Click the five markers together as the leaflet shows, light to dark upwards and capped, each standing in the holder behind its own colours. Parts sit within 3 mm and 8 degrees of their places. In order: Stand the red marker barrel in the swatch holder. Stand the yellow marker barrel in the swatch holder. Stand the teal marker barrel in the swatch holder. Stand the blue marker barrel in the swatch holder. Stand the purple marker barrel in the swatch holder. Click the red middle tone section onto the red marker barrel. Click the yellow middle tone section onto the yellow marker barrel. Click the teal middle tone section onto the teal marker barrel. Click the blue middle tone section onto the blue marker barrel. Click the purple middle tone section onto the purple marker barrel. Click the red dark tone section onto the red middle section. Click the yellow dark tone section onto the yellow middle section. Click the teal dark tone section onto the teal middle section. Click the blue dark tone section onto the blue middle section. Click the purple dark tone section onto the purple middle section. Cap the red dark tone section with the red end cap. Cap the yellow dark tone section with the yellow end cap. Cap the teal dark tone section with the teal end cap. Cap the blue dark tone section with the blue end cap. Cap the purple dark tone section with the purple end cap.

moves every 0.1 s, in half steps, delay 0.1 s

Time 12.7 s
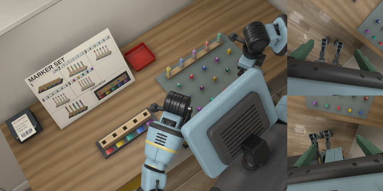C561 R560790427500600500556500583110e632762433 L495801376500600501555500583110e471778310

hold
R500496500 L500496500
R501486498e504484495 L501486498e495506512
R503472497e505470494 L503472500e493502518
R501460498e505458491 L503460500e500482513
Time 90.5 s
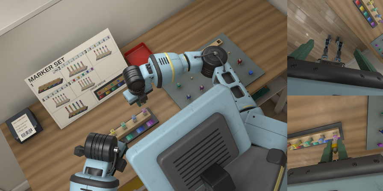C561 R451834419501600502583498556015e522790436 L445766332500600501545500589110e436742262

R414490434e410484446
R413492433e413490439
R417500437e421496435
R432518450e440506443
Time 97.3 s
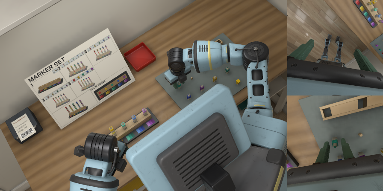C561 R496863457501600500582499557032e571795444 L445766332500600501545500589110e436742262

R500522500
R500512500
hold
hold
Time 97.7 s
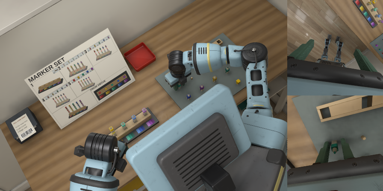C561 R496867457501600501582499557032e570796444 L445766332500600501545499589110e436742262

R501500498500500500468
hold
R500500500
hold
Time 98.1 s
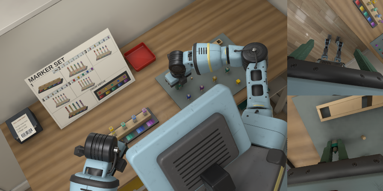C561 R496867457501600501582499557015e571796444 L445766332500600501545499589110e436742262

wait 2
R500474500
R497444498
R492418491
R480406483
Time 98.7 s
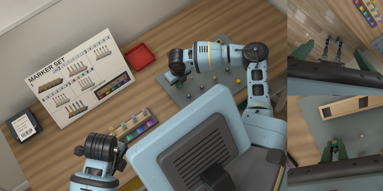C561 R496861457501600501582499557015e571795444 L445766332500600501545500589110e436742262

R462410467
R446426453
R431444442e430486503
R423462436e418486500
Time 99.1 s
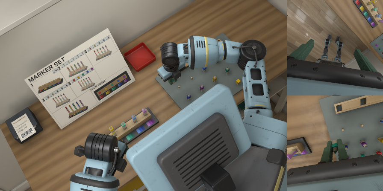C561 R488842450501600501583499556015e565792445 L445766332500600501545500589110e436742262

R420478434
R418488430
R418494430
R416496428
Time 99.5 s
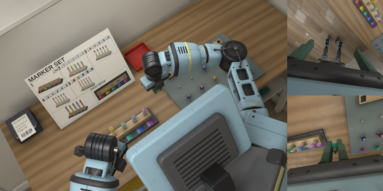C561 R470836436501600501583498556015e546790444 L445766332500600501545500589110e436742262

R415498427e411496472
R416500428e409492465
R418502430
R418504432
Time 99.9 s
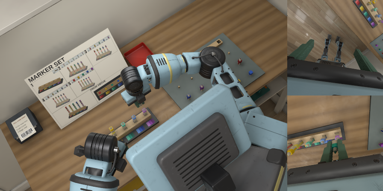C561 R452836420501600501583498556015e526790438 L445766332500600501545500589110e436742262

R429506441
R444512451
R466520472
R487524491
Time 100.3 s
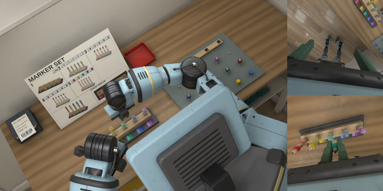C561 R436837407501600501583498556015e509791428 L445766332500600501545500589110e436742262

R498516499
hold
hold
hold
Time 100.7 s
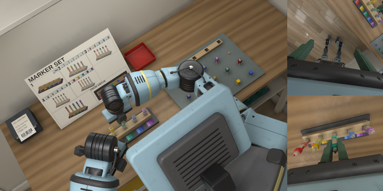C561 R434841406501600501583499556015e508792427 L445766332500600501545499589110e436742262

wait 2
R498506499
R497512498
R497516498
R498516499
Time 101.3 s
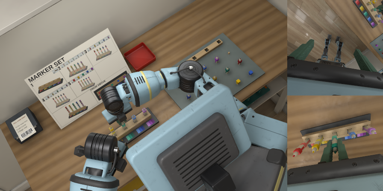C561 R434842405501600501583499556015e508793427 L445766332500600501545499589110e436742262

R500518500
R500518500
R500520500e500502500
R500522500
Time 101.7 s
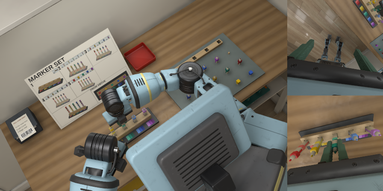C561 R434846405500600501583499556015e508794427 L445766332500600501545499589110e436742262

R502522501
R502518501501500498500
R502504501
R500490500
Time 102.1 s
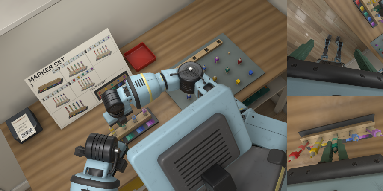C561 R434846405500600502583499556015e508794427 L446766332500600501545499589110e436742262

R500488500
hold
hold
hold
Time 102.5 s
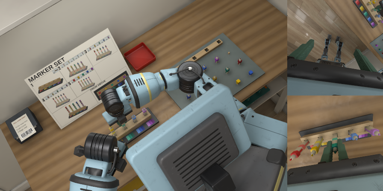C561 R434845405501600502583498556015e508794427 L445766332500600501545499589110e436742262

hold
R500506500
R500510500500500500517
R500508500
hold
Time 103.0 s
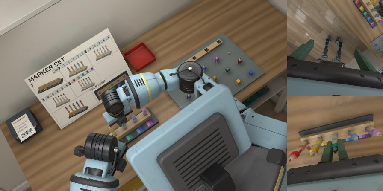C561 R434846405501600502583498556017e508794427 L445766332500600501545499589110e436742262

hold
R500496500
R500476500
R503450502
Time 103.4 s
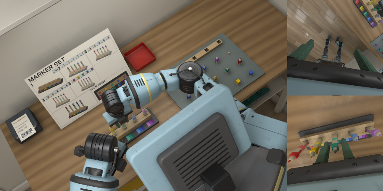C561 R434845405501600502583498556032e508793427 L445766332500600501545499589110e436742262

R519432514
R537426530
R560450549e558474540
R577478561e580488549
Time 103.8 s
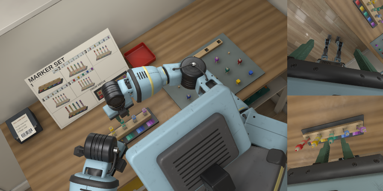C561 R438832408500600502583498556032e511789430 L445766332500600501545499589110e436742262

R585500567e589502548
R585510567e591508542
R583516566e591510535
R581520565e589510528
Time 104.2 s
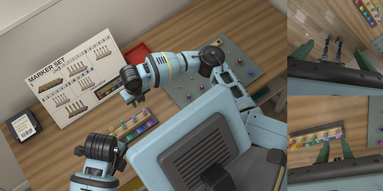C561 R456830422500600502583499556032e530788440 L445766332500600501545499589110e436742262

R580522566e591508522
R583524566e590508516
R581520565e592504510
R583522566
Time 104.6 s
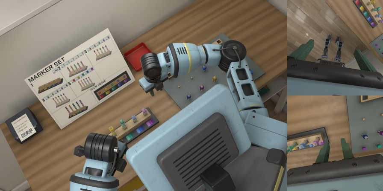C561 R474835437500600502583499556032e550790444 L445766332500600501545499589110e436742262

R583520566
R583522566
R580522566
R582522568
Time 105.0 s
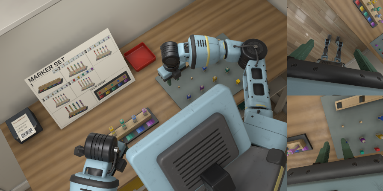C561 R492840451501600501583499556032e569791444 L445766332500600501545499589110e436742262

R583522566
R583522566
R579522565
R578526562
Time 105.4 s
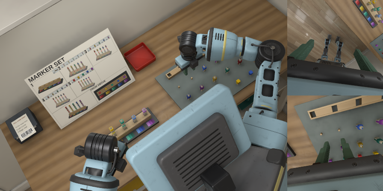C561 R513846467501600501582499557032e587790440 L445766332500600501545499589110e436742262

R567526554
R552528544
R529528524
R511526508
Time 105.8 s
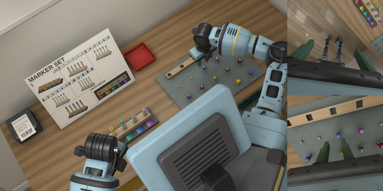C561 R526851477501600501582499557032e592789438 L445766332500600501545499589110e436742262

R502516501
hold
hold
hold
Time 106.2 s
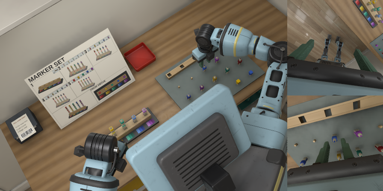C561 R527854478501600501582498557032e593789438 L445766332500600501545499589110e436742262

hold
R500522500
R501544498
R501550498
R500544500
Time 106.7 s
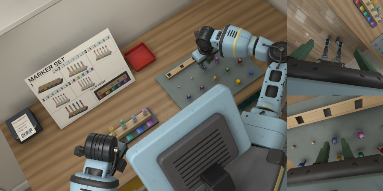C561 R527859478501600501582498557032e592790438 L445766332500600501545499589110e436742262

R500534500
R500522500
R499510502
R500504500
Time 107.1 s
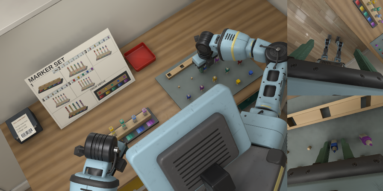C561 R527867478501600501582498557032e591791439 L445766332500600501545499589110e436742262

hold
R500500500500500500468
hold
hold
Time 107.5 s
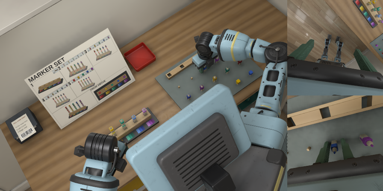C561 R527867478501600501582498557024e591791439 L445766332500600501545499589110e436742262

hold
hold
hold
R500476500
R496450495
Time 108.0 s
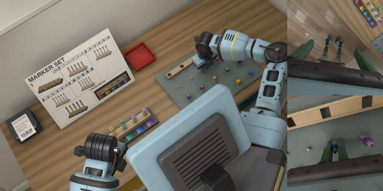C561 R527865478501600501582498557015e591791439 L445766332500600501545499589110e436742262

R478436479
R454434461
R436444448
R427456441
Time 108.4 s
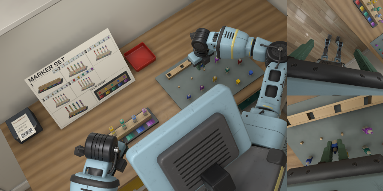C561 R520853472501600501583498556015e591790439 L445766332500600501545500589110e436742262

R422468438
R420472436e445502517
R421476435e439496515
R421478435
